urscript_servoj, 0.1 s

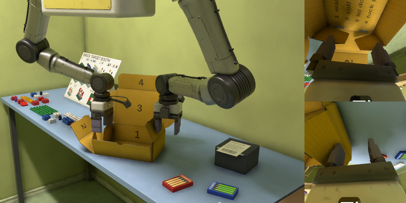R joints 10 27 -67 106 20 -85 52, 255 -91 109, 1 0 -100, 24 -97 0, 59. L joints 11 42 -78 112 24 -73 2, 177 165 92, -7 -3 -100, -95 -30 8, 93. Torso joints 720. Base. Camera -772 -730 556, 79 55 -27, 57 -82 1
servoj([0.1829, 0.4773, -1.1672, 1.8511, 0.3466, -1.4819, 0.9122]) # right
rq_move(94) # right
servoj([0.1889, 0.7276, -1.3680, 1.9542, 0.4166, -1.2752, 0.0267]) # left
rq_move(2) # left
set_torso([0.720])
set_base([0.000, 0.000, 0.0000])

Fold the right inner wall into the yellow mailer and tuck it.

rq_move(93) # right
servoj([0.1748, 0.7204, -1.3843, 1.9375, 0.3398, -1.2584, 0.0307]) # left
rq_move(11) # left
